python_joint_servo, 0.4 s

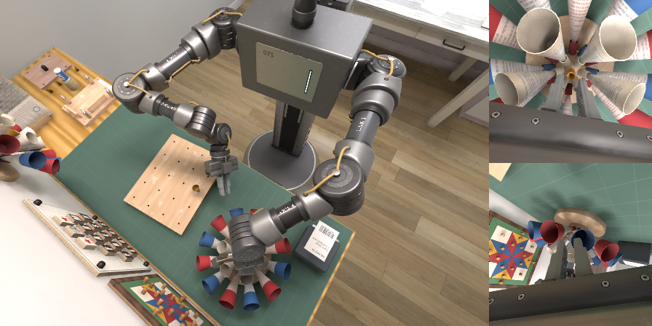R joints 88 24 -101 127 -53 -55 106, 522 -33 141, 65 43 -63, -75 47 -46, 12. L joints 98 5 -115 52 -69 22 82, 674 130 109, 6 -9 -99, -85 -53 0, 21. Torso joints 713. Base. Camera 665 190 925, -32 -25 -91, -49 87 -7
right.servo_j([1.536, 0.419, -1.764, 2.212, -0.924, -0.952, 1.854])
right.gripper.move(0.012)
left.servo_j([1.704, 0.094, -2.009, 0.910, -1.198, 0.377, 1.433])
left.gripper.move(0.021)
torso.move(0.713)
base.move(0.000, 0.000, 0.000)

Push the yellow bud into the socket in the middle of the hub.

right.servo_j([1.702, 0.359, -1.862, 2.235, -1.114, -0.832, 1.648])
right.gripper.move(0.044)
left.servo_j([1.880, 0.114, -2.046, 0.989, -1.254, 0.496, 1.564])
